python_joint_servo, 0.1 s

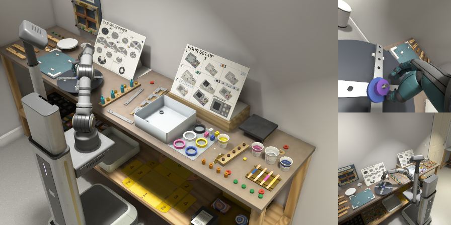R joints -35 32 15 71 25 57 -63, 368 438 925, 0 0 -100, -16 99 0, 35, tips 8 19 103, 20 67 106, 5 66 105. Torso joints 417. Base. Camera -856 -1417 2248, 59 53 -61, 66 -75 -1
arm.servo_j([-0.609, 0.552, 0.262, 1.240, 0.437, 0.996, -1.098])
arm.gripper.move(0.035)
arm.move_thumb(0.008, 0.019, 0.103)
arm.move_index(0.020, 0.067, 0.106)
arm.move_middle(0.005, 0.066, 0.105)
torso.move(0.417)
base.move(0.000, 0.000, 0.000)

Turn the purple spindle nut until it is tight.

arm.servo_j([-0.607, 0.489, 0.250, 1.336, 0.494, 1.017, -1.207])
arm.gripper.move(0.045)
arm.move_thumb(0.010, 0.009, 0.104)
